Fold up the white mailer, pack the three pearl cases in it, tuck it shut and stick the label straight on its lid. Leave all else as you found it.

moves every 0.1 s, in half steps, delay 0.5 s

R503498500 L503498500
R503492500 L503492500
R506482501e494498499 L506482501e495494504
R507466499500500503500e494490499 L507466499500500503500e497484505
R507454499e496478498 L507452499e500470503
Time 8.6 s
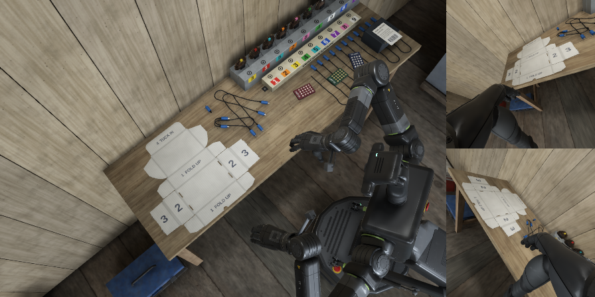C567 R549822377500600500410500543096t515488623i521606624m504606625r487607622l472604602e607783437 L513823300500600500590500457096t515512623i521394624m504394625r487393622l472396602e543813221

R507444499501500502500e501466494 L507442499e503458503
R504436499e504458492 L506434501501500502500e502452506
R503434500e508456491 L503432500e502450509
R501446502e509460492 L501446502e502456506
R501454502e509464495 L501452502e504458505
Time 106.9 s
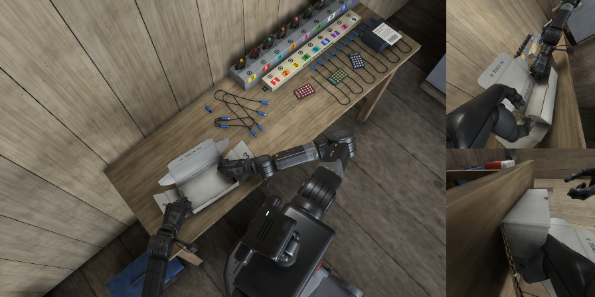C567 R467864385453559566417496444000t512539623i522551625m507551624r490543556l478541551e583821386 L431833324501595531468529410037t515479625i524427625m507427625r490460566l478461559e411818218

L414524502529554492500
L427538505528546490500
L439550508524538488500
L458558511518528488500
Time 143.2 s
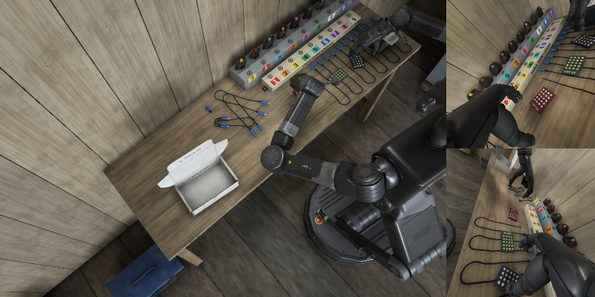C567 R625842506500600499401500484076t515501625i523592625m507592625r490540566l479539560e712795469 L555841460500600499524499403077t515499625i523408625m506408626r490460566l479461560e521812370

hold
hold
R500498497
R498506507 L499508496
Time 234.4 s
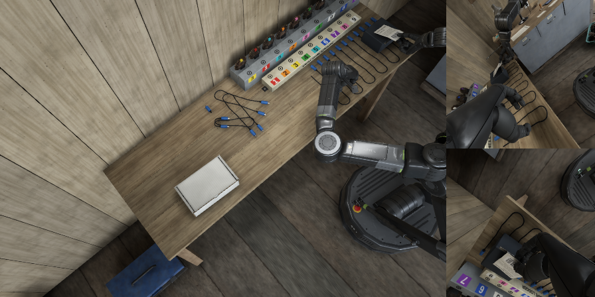C567 R669841525438526574516597480000t515540624i523552625m506550625r490540561l479540555e767801482 L597834458500600500420500440037t515479625i523428625m506427625r490460566l478461560e562790370

R430484397495508497500r500501499
R430484397495508497500
R430486397496510498500
R431486399496510498500r499501499
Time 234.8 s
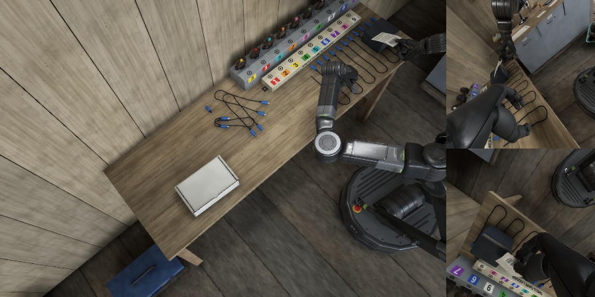C567 R659834508442529576517596477000t515540624i523552625m506550625r490541558l478541553e757800486 L597834458500600500420500440037t515479625i523428625m506427625r490460566l478461560e562790370

R445488419
R470492453
hold
R504498499500500500500
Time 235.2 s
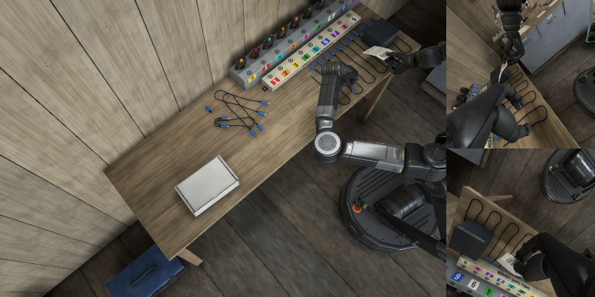C567 R645831490447532578518595473000t515540624i523552625m506550625r490541557l478542551e734804488 L597834457500600500420500440037t515479625i523428625m506427625r490460566l478461560e562790370

R504498502
hold
B500502500
B500507501
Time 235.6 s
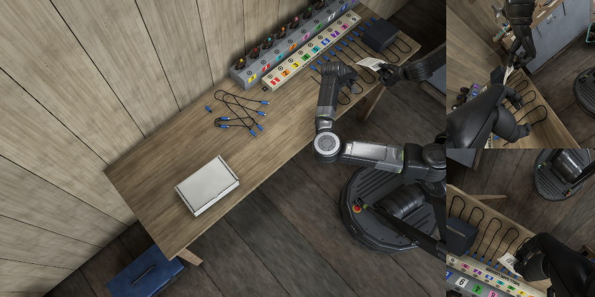C567 R636830476450534580518594471000t515540624i523552625m506550625r490542556l478542551e715805485 L597834457500600500420500440037t515479625i523428625m506427625r490460566l478461560e562790370

B500513501
B500518501
B501523501
B501528502
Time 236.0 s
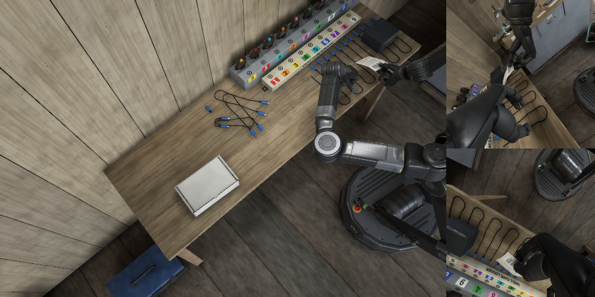C567 R636830477450534580518594471000t515540624i523552625m506550625r490542556l478542551e714805485 L597834457500600500420500440037t515479625i523428625m506427625r490460566l478461560e562790370

B501532503
B500536503
B500541503
B501546503
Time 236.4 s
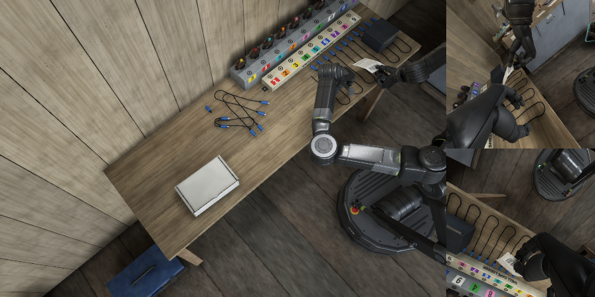C567 R632830474450534579518594471000t515540624i523552625m506550625r490542556l478542551e710805482 L592834454500600500420500440037t515479625i523428625m506427625r490460566l478461560e558790367

B501550504
B501553504
B501557504
B501560504
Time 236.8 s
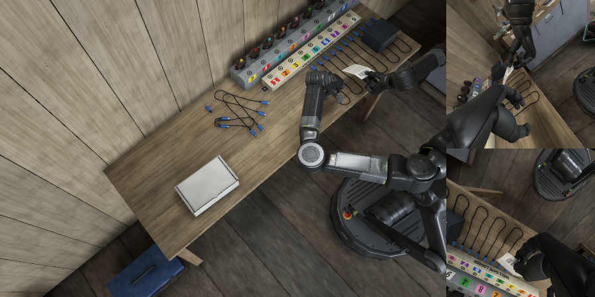C567 R619830467449534579518594471000t515540624i523552625m506550625r490542556l478542551e699805476 L580834447500600500421500439037t515479625i523428625m506427625r490460566l478461560e548790360

B501563505
B501565505
B501567505
B501569505
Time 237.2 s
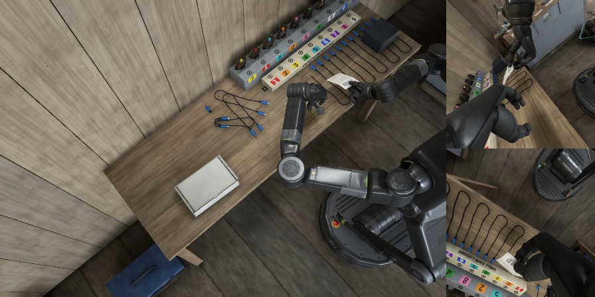C567 R600830455448534578519594471000t515540624i523552625m506550625r490542556l478542551e681805466 L562834435500600500421500438037t515479625i523428625m506427625r490460566l478461560e531790348

B501570505
Rt499509497i500498499r500501500 B501572505
B501572505
B501572505
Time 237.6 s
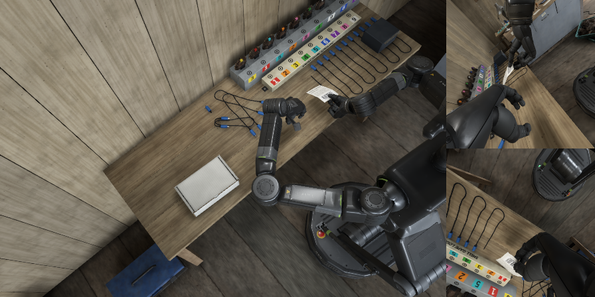C567 R577830440447534578519594472000t515540624i523552625m506550625r490542556l478542551e658805452 L539834419500600500422500437037t515479625i523428625m506427625r490460566l478461560e509790333

B501571505
B501572505
B501571505
B501569505
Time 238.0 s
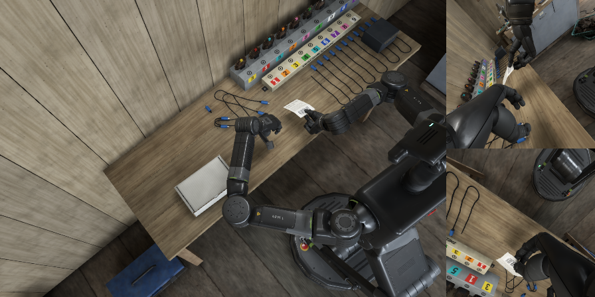C567 R552830423446534577519594472000t515540624i523553625m506550625r490543556l478542551e633805437 L513834402500600500423500436037t515479625i523428625m506427625r490460566l478461560e486790315

B500567505
B500565505
B501563505
B501560505
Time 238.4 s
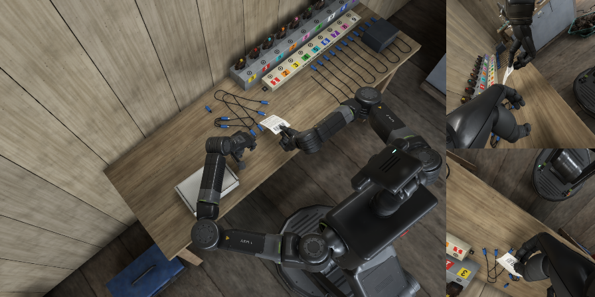C567 R526830406445534576520594472000t515540624i524553625m506550625r490543556l478542551e606805420 L488834384500600500424500435037t515479625i523428625m506427625r490460566l478461560e461790297

B501557504
B501554504
B501550503
B501546503
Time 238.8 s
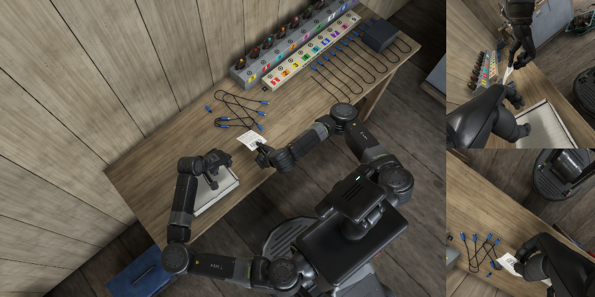C567 R502830389444534576520594473000t515540624i524553625m506550625r490543556l478542551e582805404 L464834366500600500425500434037t515479625i523428625m506427625r490460566l478461560e439790279

B501543503
B500538503
B500533503
B500529502
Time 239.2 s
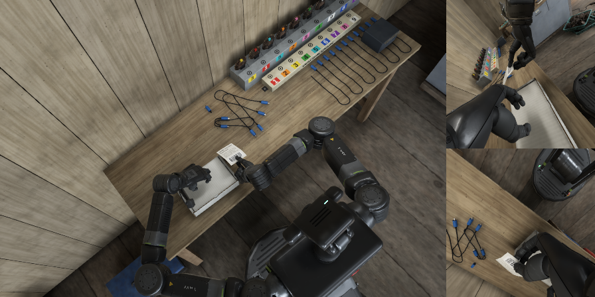C567 R482830374443534575521594473000t515540624i524553625m506550625r490543556l478542551e562805391 L444834352500600500426500433037t515479625i523428625m506427625r490460566l478461560e420790263

B501523502
B501519501
B500514501
B500508500
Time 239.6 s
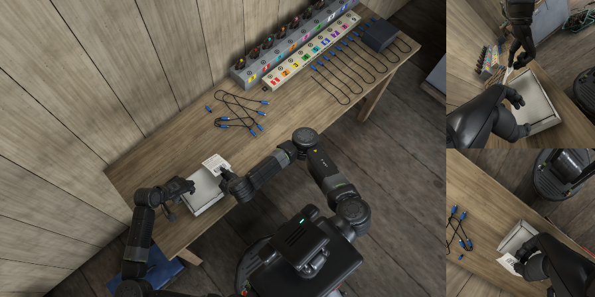C567 R467830364443534574521594473000t515540624i524553625m506550625r490543556l478542551e546805380 L430834341500600500426500432037t515479625i523428625m506427625r490460566l478461560e405790252

hold
hold
hold
hold
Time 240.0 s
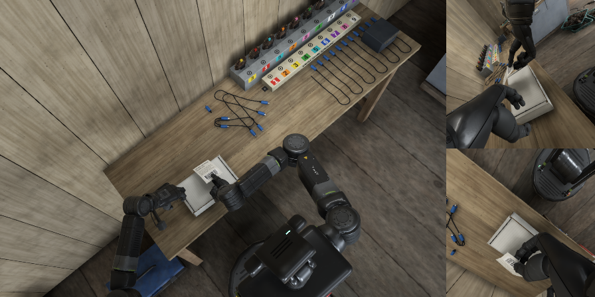C567 R460830358442534574521594473000t515540624i524553625m506550625r490543556l478542551e538805374 L423834335500600500427500432037t515479625i523428625m506427625r490460566l478461560e397790245

hold
hold
hold
hold
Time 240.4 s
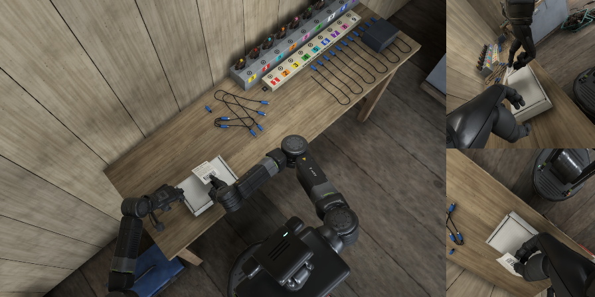C567 R459830357442534574521594473000t515540624i524553625m506550625r490543556l478542551e536805373 L422834334500600500427500432037t515479625i523428625m506427625r490460566l478461560e396790244

R503500497 L504498505
R498516481501498489500e476482496 L513506528500502500500
R491534466502496480500e454466491 L520514556500504500500
R490546465504496479500e453464489 L527520576500506500500
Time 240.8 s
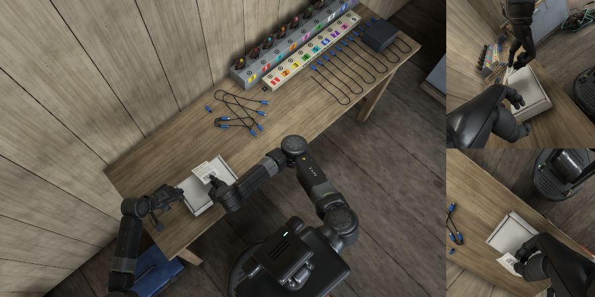C567 R458830357442534574521594473000t515540624i524553625m506550625r490543556l478542551e536805373 L421834334500600500427500432037t515479625i523428625m506427625r490460566l478461560e396790243

R494550477500498484500e467488488 L527520581500506500500
R498550488 L528518580501506502500
R501548494499500496500 L527518576501506502500
R503530497 L520510551
hold
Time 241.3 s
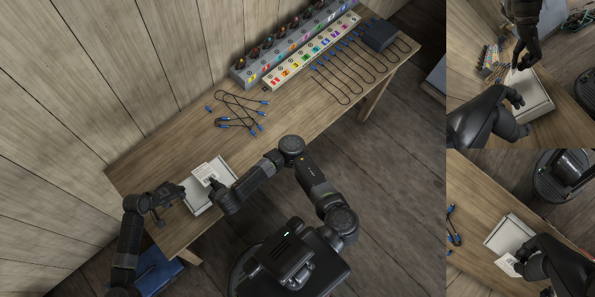C567 R458833354443537574527593474000t515540624i524553625m506550625r490543556l478542551e532802372 L423835338500600500426500433037t515479625i523428625m506427625r490460566l478461560e397791248

R503500497
hold
hold
L534508526
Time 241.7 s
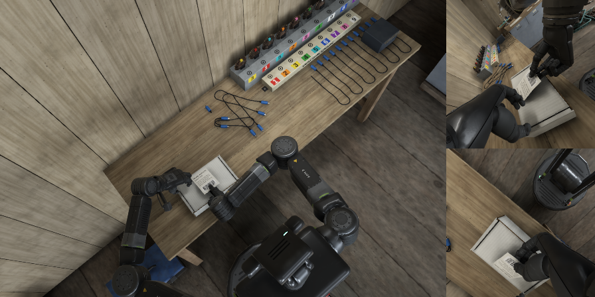C567 R456843351446541573534591475000t515540624i524553625m506550625r490543556l478542551e528802370 L428839353500600499423500436037t515479625i523428625m506427625r490460566l478461560e402793264

L565518553500502500500
L584534566e544514570
L572544558e542516559
L545544533
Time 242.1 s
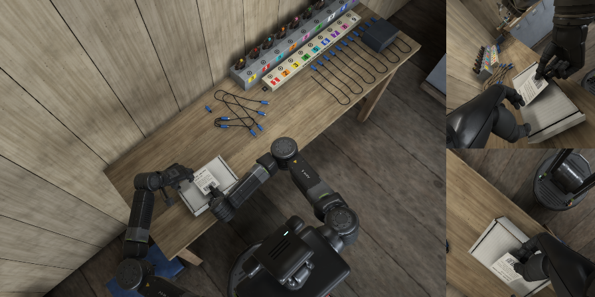C567 R457844351446541573534591475000t515540624i524553625m506550625r490543556l478542551e528803370 L429840356500600500423500436037t515479625i523428625m506427625r490460566l478461560e403793267

L520532512
hold
L500508497
hold
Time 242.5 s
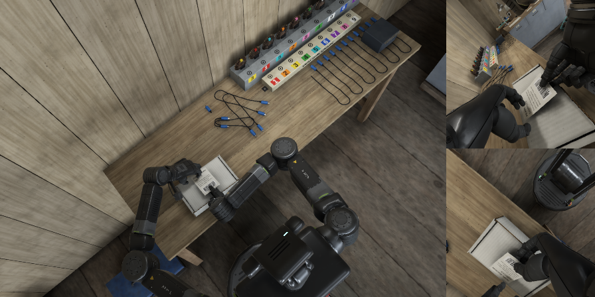C567 R457844351446541573534591475000t515540624i524553625m506550625r490543556l478542551e528803370 L438843364500600500422500437037t515479625i523428625m506427625r490460566l478461560e408795275

Lm500500501
hold
Rt500504499i500499500m500497499 Lt500499500
Rt501500500i500500501m500500501
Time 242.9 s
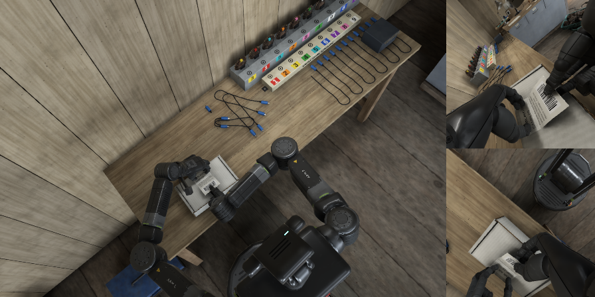C567 R457844351446541573534591475000t515540624i524553625m506550626r490543556l478542551e528803370 L443849368500600500422500437037t515479625i523428625m506428625r490460566l478461560e412797279

Rt500499500i500501500m500501500 Lm500499501
Rt500499500i500502500m500502500
Rt499498499i500503499m500503499 Lm500498501
Rt500497500i500503500m500504500 Lt500498499
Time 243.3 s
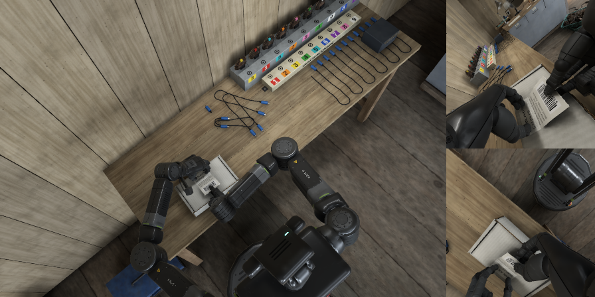C567 R457844351446541573534591475000t515540624i524553625m506550626r490543556l478542551e528803370 L443849368500600500422500437037t515480625i523428625m506428625r490460566l478461560e412797280

Rt500492500i500508500m500513499r500499502l501498502
Ri500508500m500515499r500498506l501498503
Ri500507500m499514499r500499505l501498506
R503498500i500505500m500503500r500499503 Lt499499500i500499500
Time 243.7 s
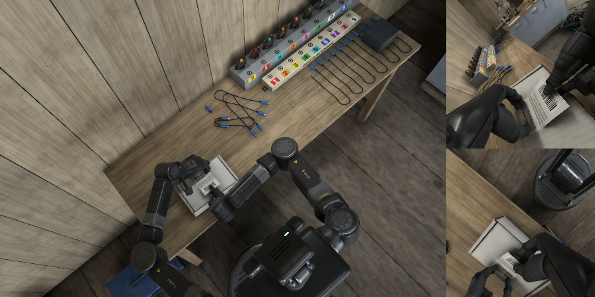C567 R457844351446541573534591475000t515538625i524554625m507551626r490543556l478542551e528803370 L443849368500600500422500437037t515480625i523428625m506428625r490460566l478461560e412797280

Rt500499500r500500502l500499503 Lt499499501
Ri500502500m500501502r500500502l500500502 Lm500497502
Rr500500502l500500502
Rr500500502
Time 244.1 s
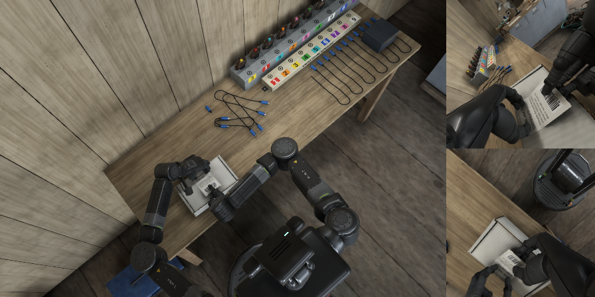C567 R457844351446541573534591475015t515532624i524562625m507563625r490542559l479540553e528803370 L443849368500600500422500437036t515479624i523428625m506428625r490460566l478461560e412797279

R503500497m500501501r500500502 Lt499500500
R506500495
R510498490i500498500r500499501
R513498484r500499501 Lt499500500
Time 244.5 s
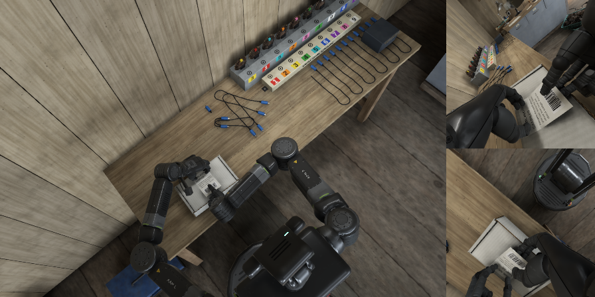C567 R457844351446541573534591475020t515530624i524566625m506565625r490541563l479539558e528803370 L443849368500600500422500437036t515478624i523427625m506428625r490460566l478461560e412797279

R516496479i500498500 Lt499501500
R520494474e496496498 Lm500496502
R518492478m500499499l500500501e493486501
R510494487
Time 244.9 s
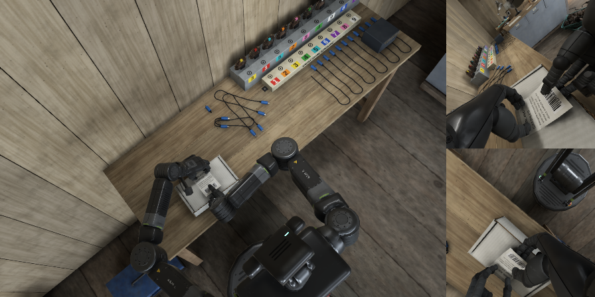C567 R457844351446541573534591475020t515530624i524567625m506564625r490541565l478539559e528803370 L443849368500600500422500437036t515478625i523427625m506428625r490460566l478461560e412797279

hold
hold
Lm501495501
hold
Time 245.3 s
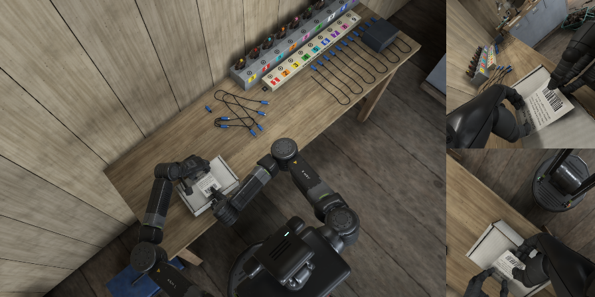C567 R460844347446541573534591475020t515530624i524565625m506565626r490540566l478539559e527804370 L443849368500600500422500437036t515478625i523427625m506428625r490460566l478461560e412797279

hold
Lt499502500
R500500500 Lm500495502
hold
Lt498502500
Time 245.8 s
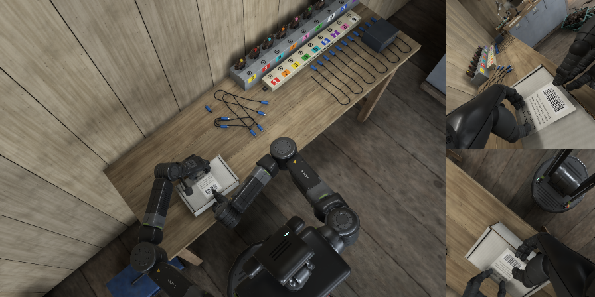C567 R461844346446541573534591475019t515530624i524564625m506564625r490540566l478539560e527802370 L443849368500600500422500437036t515478624i523427625m507428625r490460566l478461560e412797279

hold
Lt498502500
R502496499498500501500
R500482500487504506500
R496468501475510510500 Lt498502500
R485462517471510503500
R475468533474506493500 Lt499503500m500494502
R462484551477502485500
R455502562480500485500
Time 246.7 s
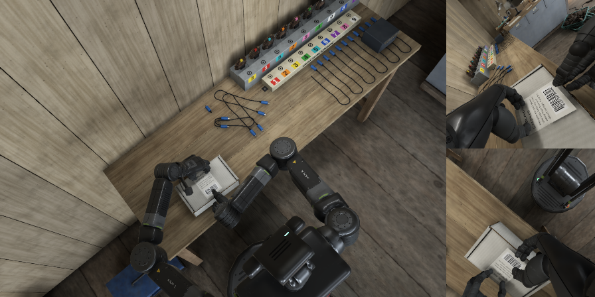C567 R461844346446541573534591475019t515530624i524564625m506564625r490540566l478539560e527802370 L443849368500600500422500437036t515478624i523427625m506428625r490460566l478461560e412797279

R454524560487498490500 Lt500500501m500497502
R461536554 Lt501493500i500503500m500502500r500500499l501500499
R477544532 Lt501487498i500506499m500506499r500500497l501500497
R491542515500500500500 Lt501485497i500507499
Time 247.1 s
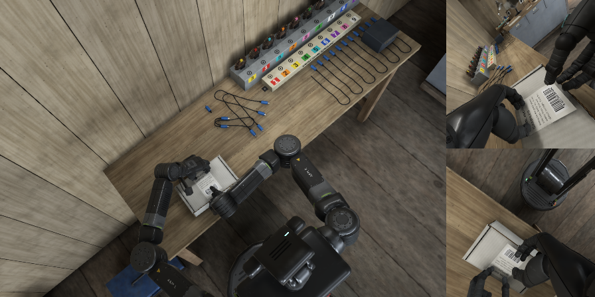C567 R458839348449551569531586459019t515530624i524564625m506564625r490540566l478539560e529800372 L443849368500600500422500437037t515479624i523427625m506428625r490460566l478461560e412797279

R498530501 Lt501491498i500503499m500503499r500500497l501500497
R502516499m500505502 Lt500499500i500499500m500499500r500500497l501500498
R508510491m501509504 Lt499511502i500494501m500494501r500500502l500500502
R516508479m501511504 Lt499512502i501492502m500492502r500500502l500500502
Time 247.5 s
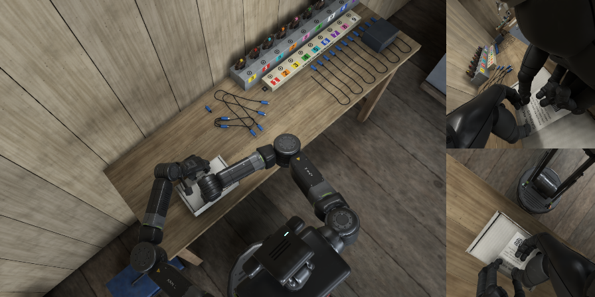C567 R450842359453562563537579451019t515530624i524564625m506564625r490540566l478539560e528799372 L443849368500600500422500437037t515479624i523428625m506428625r490460566l479461559e412797279

R526508469m501513505 Lt499513502i501492502m500492502
R531506462m501515505 Lt499512502i501493501m500494502r500500502l500500502
R531506465i501502501m501517506 Li501493501m500495502
R526506469i501502501m500518505 Lt500508501
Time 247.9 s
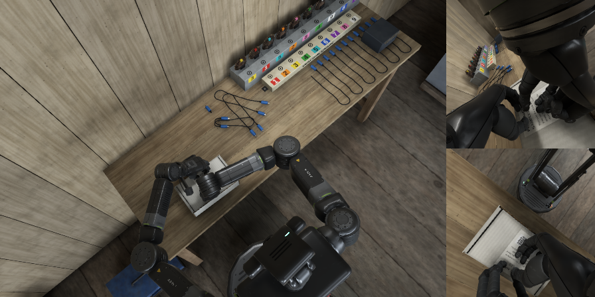C567 R449847360453562563537579450015t515530624i523563625m506556622r490540566l478539560e528802371 L444849368500600500422500437019t516468622i523434624m506433623r490460562l479461556e412798279

R518508481m500519505
Ri500502500m500520504 Li500499500r500499500
Rm501521504 Li499500500
R505508493m501522504 Li499501500
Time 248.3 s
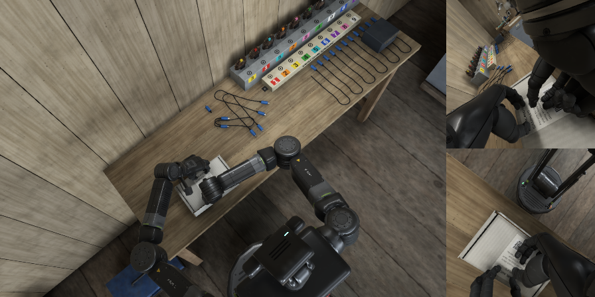C567 R452847356452561563537579451014t515530624i523563625m506556623r490540566l478539560e530803371 L443849368500600500422500437035t515477624i524428625m506427625r490460565l479461558e412797279

Rm501523505 Lt500502500
Rt500495500i500505500m501529503 L499500496t500509500i500493500m500489502
Rt500489500i500510500m500537502 L499490496t500516499i500486499m500482501
R506504495t500485500i500516500m500544499 L499476496t500521499i500480499m500474500
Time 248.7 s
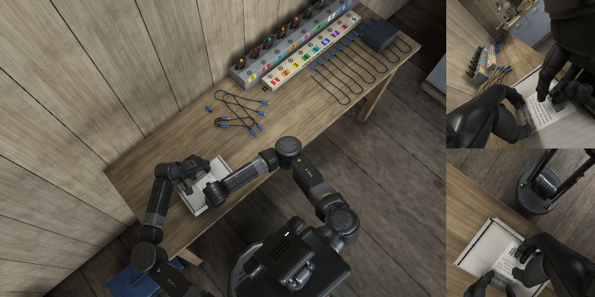C567 R454847353452561563537579451016t515530624i524564626m506558624r490540566l478539560e530803371 L444849368500600500422500437041t515481625i524424626m506427625r490460566l479461559e412797280

R507494492t500486500i500518500m500546499 L500464497t500509500i500489500m500477498
R522476495i500518500m499542499 L492448486t500501500i500497500m500496499
R545456502i500514499m499536498 L476434468m500506500
R570446520m500526498 L459430446i500502500e460466447
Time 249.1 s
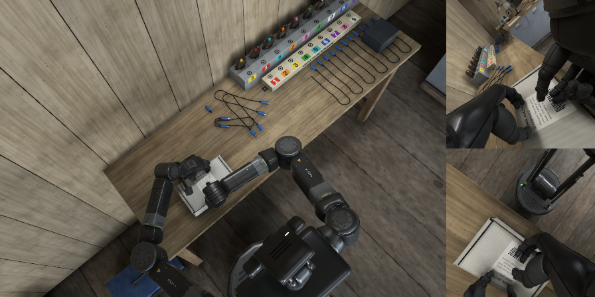C567 R454846353452561563536579451021t515527624i524567625m506561624r490540566l478539560e530803371 L443849368500600500422500437050t515487625i523421626m506424626r490460566l479461559e412797279

R582446542i500497500m501511499 L450442428m500504500e455472431
R590460558i500493501m501487503 L444462417m500502500e456480420
R591470565m501477503 L441472411
R591472568m500479502 L439476411
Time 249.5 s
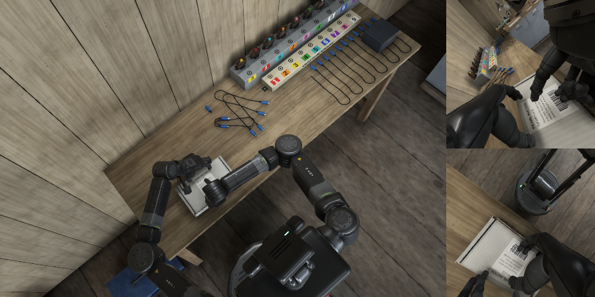C567 R456842353452562562537578450059t515512624i524585625m505589624r490540566l478539560e530801372 L442842367500600500422500437080t515500624i523407625m506402625r490460566l479461559e411795279

R588472568m500488500 L440476412
R572478555 L451482429
R542488530m500498500 L472488459
R515496509
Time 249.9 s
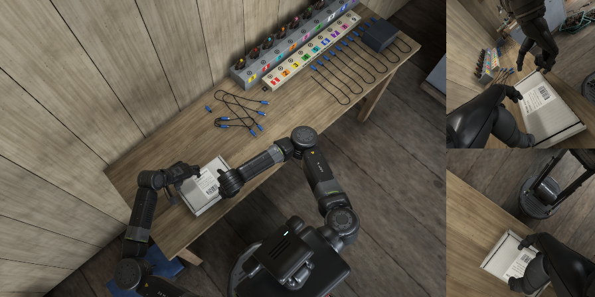C567 R471834361452562563537579451065t515511624i524584625m506600625r490540566l478539560e543797378 L433833354500600500422500437075t515498624i523408625m506408625r490460566l479461559e403790267

hold
hold
hold
L503498497
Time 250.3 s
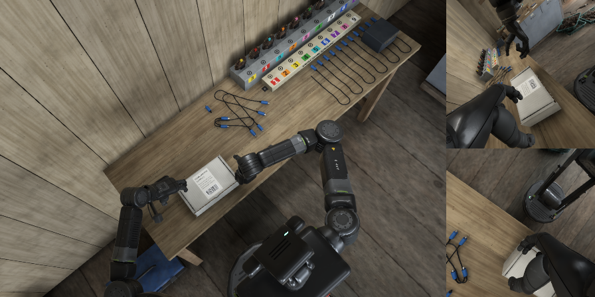C567 R486829372452561563537579451056t515511624i524582625m506583625r490540566l478539560e564794381 L422829339500600500422500437075t515498624i523409625m506408625r490460566l479461559e397789251

hold
R502498496
hold
hold
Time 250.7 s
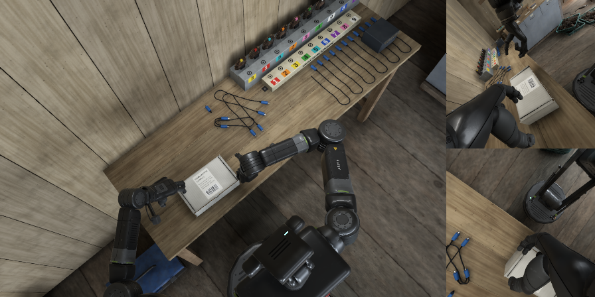C567 R487829373453562563537579451056t515511624i524582625m506582625r490540566l478539560e566793381 L421829339500600500422500437075t515498624i523409625m506408625r490460566l479461559e397789250

hold
hold
hold
hold
